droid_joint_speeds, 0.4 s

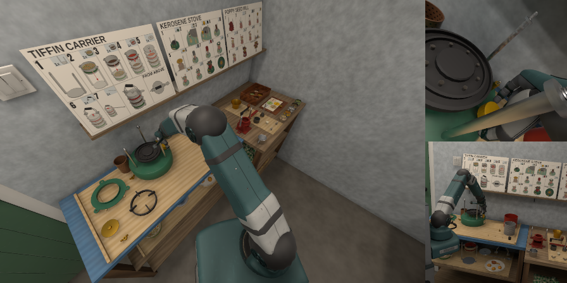R joints -31 44 89 10 -5, 619 348 103, 3 -4 -100, 82 57 0, 29, tips 15 16 124, 15 78 125, 6 43 74. Torso joints 624. Base. Camera 17 161 773, 65 -10 -75, -15 -99 0

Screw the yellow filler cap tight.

[0.00, 0.00, 0.00, 0.00, 0.00, 0.81, 0.000, 0.011, 0.000, 0.000, -0.016, 0.000, 0.000, 0.000, 0.000, 0.000, 0.000, 0.000, 0.000]
